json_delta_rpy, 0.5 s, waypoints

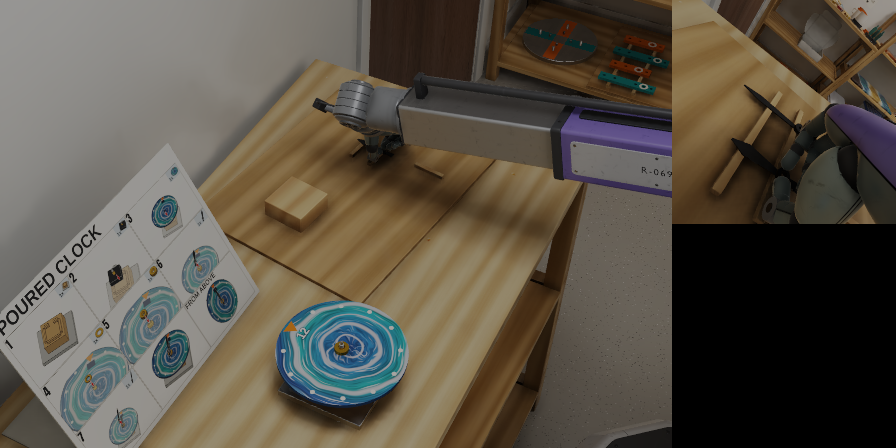R 710 -283 15, -2 -3 -100, -34 -94 3, 0, tips 18 34 104, 19 57 104, 6 36 87, -8 31 78, -18 32 70. Base. Camera 390 1247 1369, 18 -69 -70, -96 -27 1

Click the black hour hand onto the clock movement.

{"arm": {"position": {"x": -0.2, "y": 0.1, "z": 12.8}, "thumb": {"thumb_x": 0.3, "thumb_y": 2.2, "thumb_z": -1.6}, "index": {"index_x": 0.8, "index_y": -4.0, "index_z": -2.6}, "middle": {"middle_x": 0.1, "middle_y": -3.3, "middle_z": -7.1}, "ring": {"ring_x": 0.1, "ring_y": -1.6, "ring_z": -6.6}, "little": {"little_x": 1.6, "little_y": -1.3, "little_z": -6.7}}, "base": {"forward": 0.1, "left": 0.2, "turn_left": 0.0}}
